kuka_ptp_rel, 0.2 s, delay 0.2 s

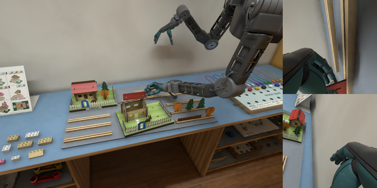R joints 12 19 -22 132 7 -101 30, 459 -160 356, 0 0 -100, 100 0 0, 96, tips 15 -12 123, 21 106 124, 4 106 125, -13 107 122. L joints 5 11 -47 72 -78 -29 27, 522 70 59, 80 43 -42, -47 88 0, 20, tips 15 -29 124, 24 -65 125, 6 -64 125, -10 -40 67. Torso joints 603. Base. Camera 310 996 705, 21 -80 -57, -97 -26 0

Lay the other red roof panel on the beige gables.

L: PTP_REL {A1 0.05, A2 0.05, A3 0.04, A4 0.00, A5 0.05, A6 0.07, A7 -0.01}
L: GRIP(19.8)
L: SET_thumb({thumb_x 0.1, thumb_y -1.0, thumb_z 0.0})
L: SET_index({index_x -1.0, index_y 1.0, index_z 0.0})
L: SET_middle({middle_x 0.3, middle_y 1.3, middle_z 0.5})
